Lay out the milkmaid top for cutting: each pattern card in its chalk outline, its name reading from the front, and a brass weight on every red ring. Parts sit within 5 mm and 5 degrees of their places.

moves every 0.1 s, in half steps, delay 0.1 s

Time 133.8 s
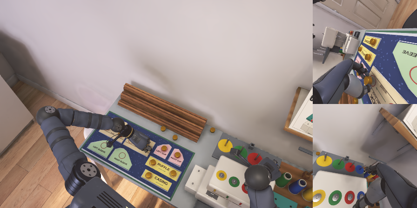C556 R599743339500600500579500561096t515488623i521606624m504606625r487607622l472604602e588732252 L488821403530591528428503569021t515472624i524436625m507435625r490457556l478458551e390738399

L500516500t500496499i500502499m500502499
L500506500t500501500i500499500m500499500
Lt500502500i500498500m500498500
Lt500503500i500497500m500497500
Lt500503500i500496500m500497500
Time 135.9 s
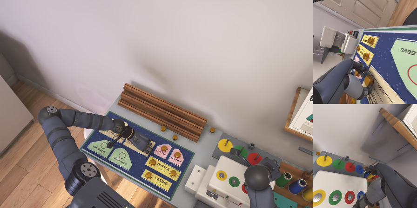C556 R599743339500600500579500561096t515488623i521606624m504606625r487607622l472604602e588732252 L489823403531591528428503569032t515476624i524430625m507430625r490459566l479462559e390739399

L507466502500498500500
L529454508500492500500t500502500i500498500m500498500
L566460515497486500500
L595474524496480501500t500502500m500498500
L608484528494476503500e578546540
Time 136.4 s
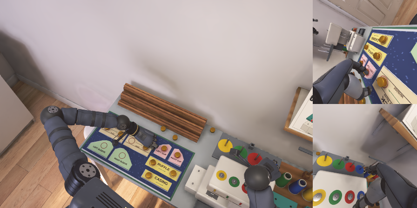C556 R599743338500600500579500561096t515488623i521606624m504606625r487607622l472604602e588732252 L501815406528591530422504562035t515478624i524428625m507428625r490459566l479462559e396744403

L609488527494476503500e590538539
L609488524496476501500e596536534
L610490521497476503500
L610490521497476503500
L610488521497476503500
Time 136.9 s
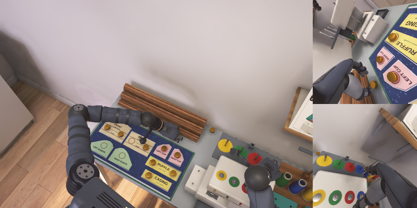C556 R599743339500600500579500561096t515488623i521606624m504606625r487607622l472604602e588732252 L530812413519593531410504544036t515478624i524428625m507428625r490459566l479462559e423754411

L611488520497476503500
L611486517498478504500
L611488514500478503500
L611494517500478503500e618502483
L610502518500478503500
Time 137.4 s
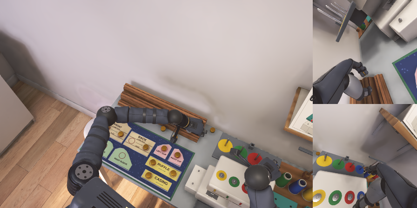C556 R599743339500600500579500561096t515488623i521606624m504606625r487607622l472604602e588732252 L560809418509594532403501524036t515478624i524428625m507428625r490459566l479462559e454757410

L604516527503480500500
L589540537503480497500
L565548544502484496500
L532546541502490496500
L510532532502494496500
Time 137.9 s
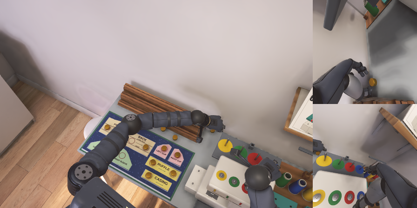C556 R599743339500600500579500561096t515488623i521606624m504606625r487607622l472604602e588732252 L581817427505594534400502508036t515478624i524428625m507428625r490459566l479462559e477761400

L501516516502498496500
L498504504
hold
hold
hold
hold
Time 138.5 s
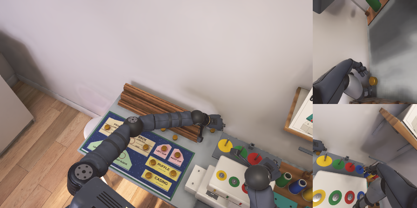C556 R599743339500600500579500561096t515488623i521606624m504606625r487607622l472604602e588732252 L581819429506594534400504507036t515478624i524428625m507428625r490459566l479462559e477762399

L499500501
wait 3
L500514500
L500528497t500496500i500504500m500504500
L500532497t500495500i500505500m500505500
L501526499i500505500m500505500
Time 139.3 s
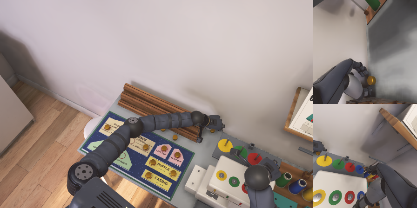C556 R599743339500600500579500561096t515488623i521606624m504606625r487607622l472604602e588732252 L581823429506594534400504507032t515477624i524430625m507430625r490459566l479462559e478764398

L501514499t500496500i500505500m500505500
L500504500t500497500i500505500m500505500
Lt500499500i500505500m500505500
L497502500499498501500t500498499i500501499m500501499
Lt501492498i499503499m500503498r500500498l500499499
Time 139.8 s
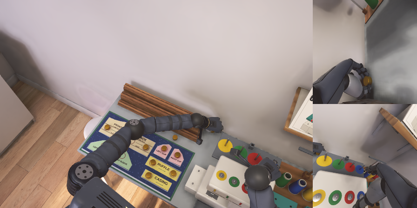C556 R599743339500600500579500561096t515488623i521606624m504606625r487607622l472604602e588732252 L581825429506594534400504507024t515474625i524436626m507436626r490459566l479462559e478765397

L500502500500500500500t501486497i499504499m499505498r500500497l501499498
Lt501485497i499506499m499506498r500500497l501499497
L500496500i499506498m500507497r500500497
L500478500t501486496i499507498m500508497r500500497l500500498
L497456494500502500500t501491497i499505498m500506498r500500497l500500498
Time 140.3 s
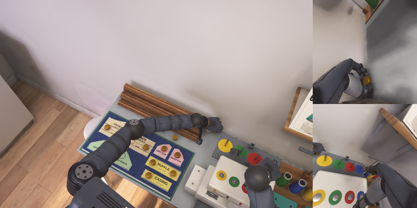C556 R599743339500600500579500561096t515488623i521606624m504606625r487607622l472604602e588732252 L581825428506594534400503507021t515472624i524436625m506436625r490459562l479460556e478764398

L481442468500506500500r500500497l500500498e463472531
L461444443499512501500t501490498l500499498
L436456437497518503500t501488497i500506499r500499497l500499498
L417470443496522501500t501486497m500506498l500499498
L401488455494526500500t501485496i499507498l500499498
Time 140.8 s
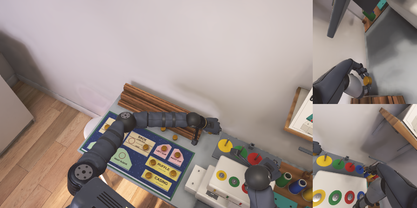C556 R599743339500600500579500561096t515488623i521606624m504606625r487607622l472604602e588732252 L571812417508594532402503517021t515472624i524436625m506436625r490459558l478459553e461760407

L394500467494528500500m500507497r499499498
L390506479496530501500l500499499
L389508486497532500500r500499499e393482511
L387510487499532499500e392478504
L389510489499530499500
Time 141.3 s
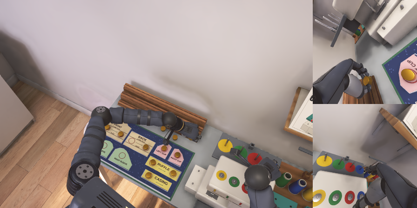C556 R599743339500600500579500561096t515488623i521606624m504606625r487607622l472604602e588732252 L546812411516595527408504540021t515472624i524436625m507436625r490458556l478458551e438758411

L387510487499532499500
L387508487500532500500
L389508486500532500500
L390506482500532500500
L390504479501532499500
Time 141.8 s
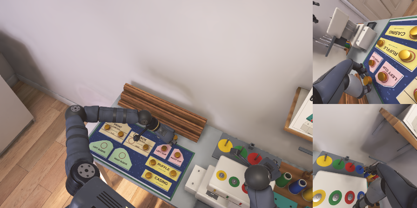C556 R599743339500600500579500561096t515488623i521606624m504606625r487607622l472604602e588732252 L513815406525595521425505567021t515472624i524436625m507436625r490458556l478458551e406750407

L390504479501532499500
L392506477501532499500
L392506475501532499500
L391510473500530500500
L393512473500530500500
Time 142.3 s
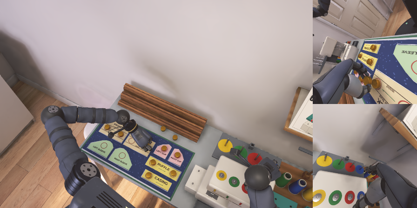C556 R599743339500600500579500561096t515488623i521606624m504606625r487607622l472604602e588732252 L484816400532594515448504585021t515472624i524436625m507436625r490458556l478458551e389736398

L395514472501530501500e460460466
L399516473501530501500
L419512477500524500500
L443510482499516501500
L471506492499508501500
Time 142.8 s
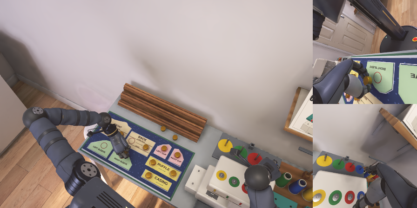C556 R599743339500600500579500561096t515488623i521606624m504606625r487607622l472604602e588732252 L459820392535594507470503595021t515472624i524436625m507436625r490458556l478458551e380727390

hold
hold
hold
L500512497500500503500
L500524497t500489497i499505499m500505498
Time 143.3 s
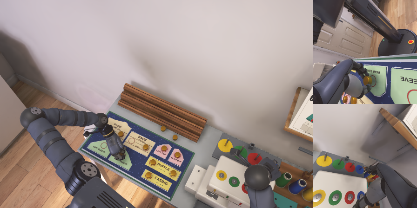C556 R599743339500600500579500561096t515488623i521606624m504606625r487607622l472604602e588732252 L457821392534594506472504596021t515472624i524436625m507436625r490458556l478458551e381727390

L501518499t500496499i500502499m500502499
L500506500t500501500i500499500m500499500
Lt500502500i500498500m500498500
Lt500503500i500497500m500497500
Lt500503500i500497500m500497500
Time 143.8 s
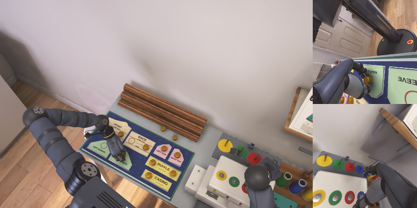C556 R599743339500600500579500561096t515488623i521606624m504606625r487607622l472604602e588732252 L457824392533594506472504596025t515474624i524434625m507434625r490458556l478458551e381728391

hold
Lt500501500i500498500m500498500r500502503l500501501
Lr500502506l501502505
Lr500501505l500502504
Li500499500r500500503l501501506
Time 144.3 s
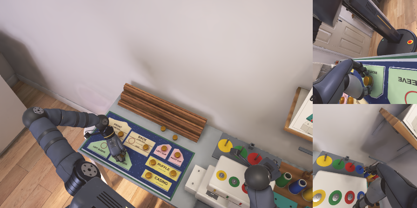C556 R599743339500600500579500561096t515488623i521606624m504606625r487607622l472604602e588732252 L457824391533594506472504596031t515476624i524431625m507430625r490460561l478460555e381728391

Lr500500502
Lr500500502l501501504
L500496500r500500502l500500502
L504476502r500500502l500500501
L514458506500498503500t500502500i500497500m500497500r500500502
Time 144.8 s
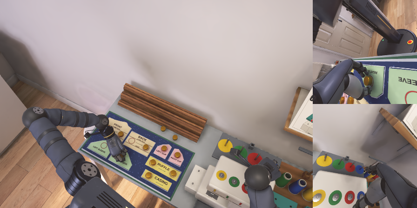C556 R599743339500600500579500561096t515488623i521606624m504606625r487607622l472604602e588732252 L457822392533594506472504596031t515476624i524430625m507430625r490460564l479461559e381728391

L546458517497490506500
L580470527494484508500
L599486536494482511500
L605496540492480512500
L606500538492478512500
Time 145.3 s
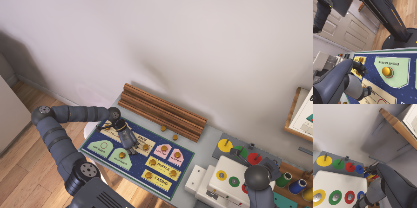C556 R599743339500600500579500561096t515488623i521606624m504606625r487607622l472604602e588732252 L477815399524597505459505591036t515478624i524427625m507427625r490460565l479461560e390738399

L605500537494478511500
L605502537494478511500
L603504538492478512500
L603506538492478512500e598540529
L603508538494478511500e601530524
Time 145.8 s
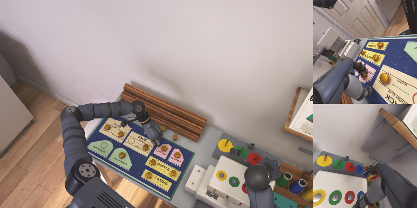C556 R599743339500600500579500561096t515488623i521606624m504606625r487607622l472604602e588732252 L505816409512599501441506581036t515478624i524427625m507427625r490460565l479461560e414754409

L603508538495480510500e605526517
L598508535494480511500
L578508529495484510500
L554506521498488507500
L526502511
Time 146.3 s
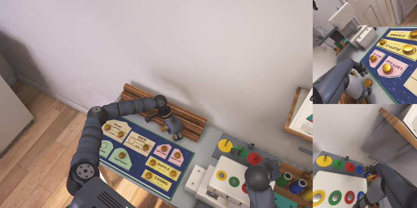C556 R599743339500600500579500561096t515488623i521606624m504606625r487607622l472604602e588732252 L528818417502600497429503570036t515478624i524427625m507427625r490460565l479461560e439759411

hold
hold
hold
L499516501
L500530500t500496500i500504500m499504500
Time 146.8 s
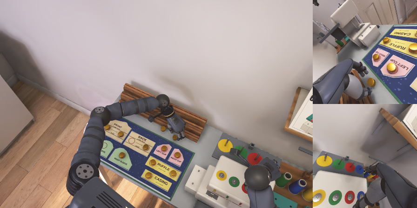C556 R599743339500600500579500561096t515488623i521606624m504606625r487607622l472604602e588732252 L528819418502600498428503569036t515478624i524427625m507427625r490460565l479461560e440760411

L500532500t500495500m499505500
L499526501t500495500i500504500m500505500
L499516499t500496500i500504500m500505500
Lt500496500i500504500m500505500
Lt500496500i500505500m500505500
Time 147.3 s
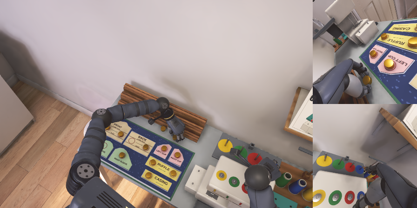C556 R599743339500600500579500561096t515488623i521606624m504606625r487607622l472604602e588732252 L528825418502600498428503570024t515473624i524434625m506434626r490460565l479461560e441762410

Lt500501500i500505500m500500499
Lt500496499i499501500m500502499
Lt501490497i499502499m500504498r500500498l500500498
L499496501499500499500t501488497i499502499m500505499r500500497
L499478501i499504499l501500497
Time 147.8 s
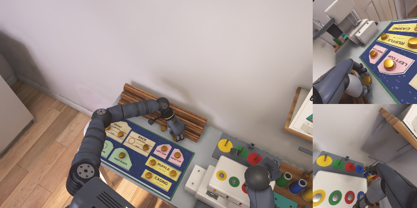C556 R599743339500600500579500561096t515488623i521606624m504606625r487607622l472604602e588732252 L528825418503600498428504570022t515471624i524434625m506435625r490460564l479461558e441762410

L494458500i499505499m500506498r500500497
L466452496500504500500r500500497l501499498
L434458496500508500500t501489497i499506498l500500498e437472506
L408474495500510500500t501488497m500507497r500500497l500500498e421470503
L398486493499512501500t501486496i499507498l500500498
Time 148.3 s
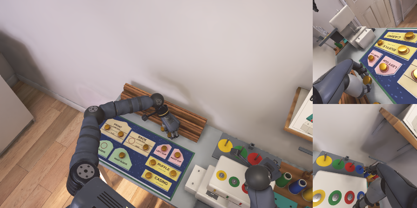C556 R599743339500600500579500561096t515488623i521606624m504606625r487607622l472604602e588732252 L519816417503600498431504572021t515471624i524435625m506435625r491460560l479460555e433758411

L394496492499514501500r500499497l500499498
L396498493499514499500l500499498
L394502492500514500500r499499498l500499498
L394502492499514501500
L397506492499514501500
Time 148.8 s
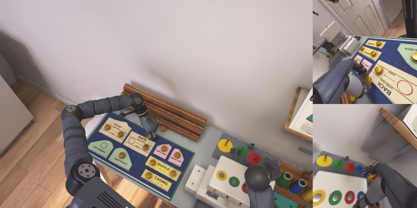C556 R599743339500600500579500561096t515488623i521606624m504606625r487607622l472604602e588732252 L490815415503600498440504580021t515471624i524435625m507436625r490459557l479459552e410751408

L401512493499514501500r500498499l500499499
L421522494499510501500
L446530495500506500500
L473536498500504500500
L492534500t501490497i499505498m499505498
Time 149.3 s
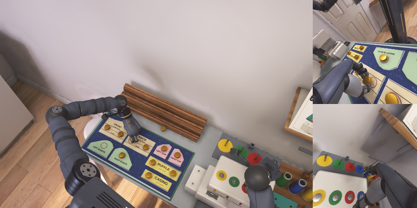C556 R599743339500600500579500561096t515488623i521606624m504606625r487607622l472604602e588732252 L469821414503600497448504585021t515471624i524435625m507436625r490457555l478458551e396744402

L501520501t500496499i500502499m500502499
L501506501t500501500i500499500m500499500
Lt500502500i500498500m501498500
Lt500503500i500497500m500497500
L500500500t500503500i500497500m500497500
Lt500502500m500497500r500500501l500500501
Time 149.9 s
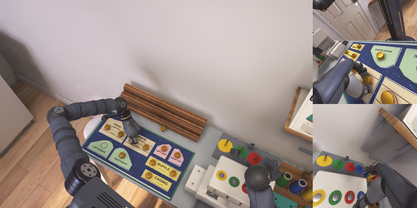C556 R599743339500600500579500561096t515488623i521606624m504606625r487607622l472604602e588732252 L469824414502600497448504586027t515474624i524432625m507433625r490457555l478458551e397745403

Lr500501502l500501501
Lm500499500r500502506l501502505
Lr500501504l500501503
Lr500501506l501502505
Lr500501505l501501504
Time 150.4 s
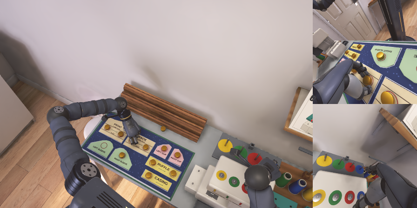C556 R599743339500600500579500561096t515488623i521606624m504606625r487607622l472604602e588732252 L469824414502600497448504586030t515476624i524431625m507430625r490459561l478460555e397745403

Lt500501500l501501504
L500496500
L503480500r500500501
L510462505500498500500t500503500i500497500m500497500
L535460514503490497500
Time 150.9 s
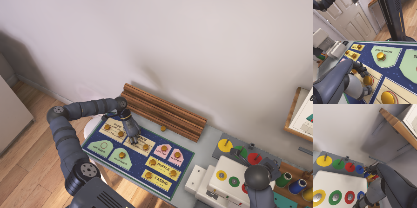C556 R599743339500600500579500561096t515488623i521606624m504606625r487607622l472604602e588732252 L470821414502600497448504585031t515476624i524430625m507430625r490460566l479461559e397744403

L563472524504484496500
L584486532506480495500e543520520
L591498536506478495500e549522520
L593504536506478495500
L591506536507480493500
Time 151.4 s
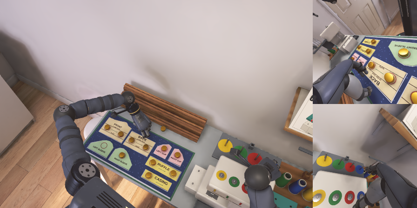C556 R599743339500600500579500561096t515488623i521606624m504606625r487607622l472604602e588732252 L489817422506600501435503576037t515479624i524428625m507427625r490460566l479461559e408750407

L589506535507478493500
L585508533507478493500
L567508525506484495500
L546504517504490496500
L522502509503494497500
